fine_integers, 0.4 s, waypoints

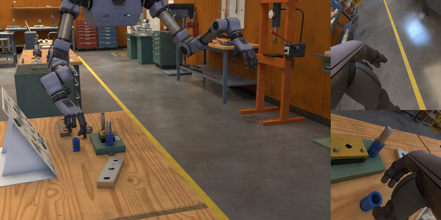R 553 -399 85, 0 0 -100, 88 48 0, 46, tips 15 16 124, 23 77 125, 5 77 125, -11 40 66, -27 38 59. L 593 425 293, 0 0 -100, -100 0 0, 96, tips 15 12 123, 26 -105 124, 5 -106 125, -16 -106 122, -40 -102 103. Base. Camera 2120 -827 571, -85 46 -25, 48 88 -1
55286,-39876,8512,16022,27002,19,4597,1497,1640,12421,2323,7725,12519,500,7749,12508,-1128,3966,6553,-2712,3798,5936,59261,42477,29271,-22211,22212,1,9600,1504,1199,12308,2592,-10545,12443,500,-10622,12529,-1612,-10634,12168,-3973,-10203,10318,0,0,0

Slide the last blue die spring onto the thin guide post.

55110,-39780,6912,16092,26971,7,4045,1497,1940,12421,2323,7575,12519,500,7599,12508,-1145,3964,6562,-2719,3796,5944,59264,42478,29282,-22205,22210,0,9600,1500,1195,12309,2592,-10541,12444,500,-10617,12531,-1612,-10633,12168,-3972,-10201,10319,47,7,5
